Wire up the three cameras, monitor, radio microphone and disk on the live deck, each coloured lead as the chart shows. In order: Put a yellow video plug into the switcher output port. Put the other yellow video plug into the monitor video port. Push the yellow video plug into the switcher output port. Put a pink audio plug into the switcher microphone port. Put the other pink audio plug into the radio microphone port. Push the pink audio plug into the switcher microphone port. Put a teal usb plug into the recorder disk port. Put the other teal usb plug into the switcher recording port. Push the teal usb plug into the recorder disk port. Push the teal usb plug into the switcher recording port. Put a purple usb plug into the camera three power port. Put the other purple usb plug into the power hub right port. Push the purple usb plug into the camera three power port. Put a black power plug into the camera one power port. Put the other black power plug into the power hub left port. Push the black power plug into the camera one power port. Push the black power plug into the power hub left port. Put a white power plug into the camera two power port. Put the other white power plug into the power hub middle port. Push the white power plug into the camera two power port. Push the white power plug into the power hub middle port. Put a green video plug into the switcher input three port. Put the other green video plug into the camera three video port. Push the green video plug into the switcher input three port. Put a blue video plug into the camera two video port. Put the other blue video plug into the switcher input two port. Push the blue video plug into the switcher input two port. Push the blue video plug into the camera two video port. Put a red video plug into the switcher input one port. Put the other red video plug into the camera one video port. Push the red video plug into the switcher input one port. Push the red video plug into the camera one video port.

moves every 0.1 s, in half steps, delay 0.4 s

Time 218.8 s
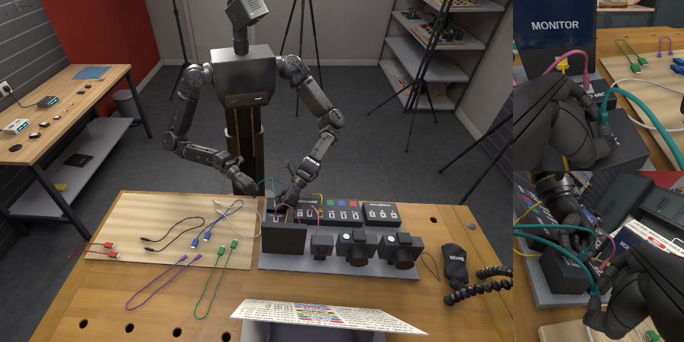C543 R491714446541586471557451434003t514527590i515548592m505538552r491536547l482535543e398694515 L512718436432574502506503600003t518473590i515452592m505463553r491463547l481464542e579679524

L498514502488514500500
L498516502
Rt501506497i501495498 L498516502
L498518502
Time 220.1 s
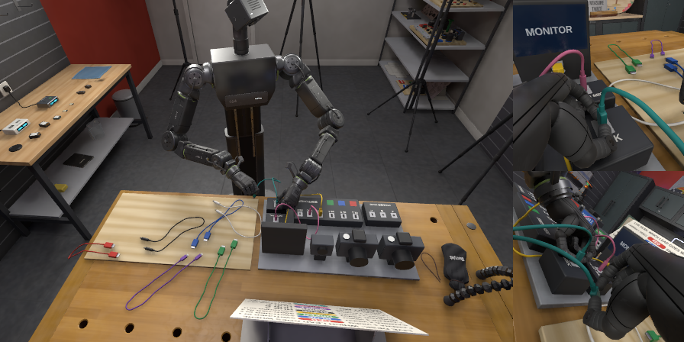C543 R491714447541586471557450434003t514527590i516548592m505538552r491536547l482535543e398694515 L512719436433574501513511599003t517473590i516453591m505463553r491464547l481464542e578679523

Lt500503500i500497500
Lt498505500i499494500m500501504r500502502l500500502
L498498502t498502500m500501506r500501504l501502504
Lt498499500i499496500m500501506r500502507l501502505
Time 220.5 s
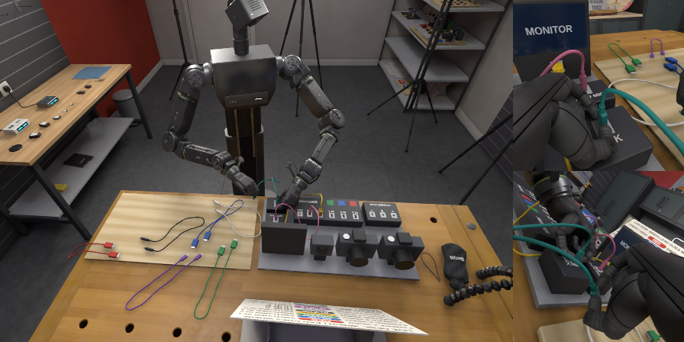C543 R491714446541586471557451434003t514527590i516548592m505538552r491536547l482535543e398694515 L512718435433574502513509599005t518475591i515452592m505463553r491464547l481464542e579679524

Lm500500505r500501506l500501503
Lt499499500m500500504r500501505
Lr500500506l500500501
L500500502
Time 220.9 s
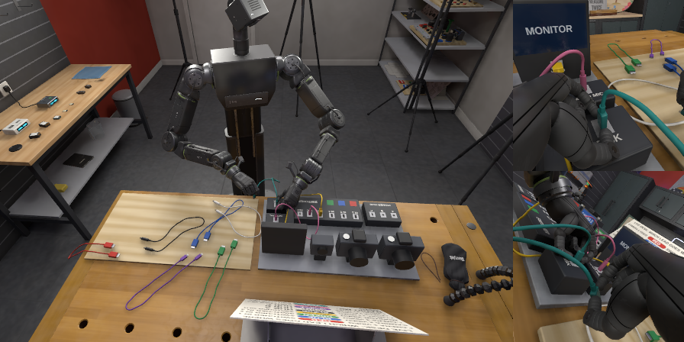C543 R491714446541586471557451434003t514527590i516548592m505538552r491536547l482535543e398694515 L512718436433574502513509599012t516479591i515445592m505464557r491465550l482466545e579679524

L498494504502500500500l500500501
Rt502505498i501495497 L496484506506498500500r501500502l500500501
L496470508510496498500
L498460508514494498500r500500497l501501501
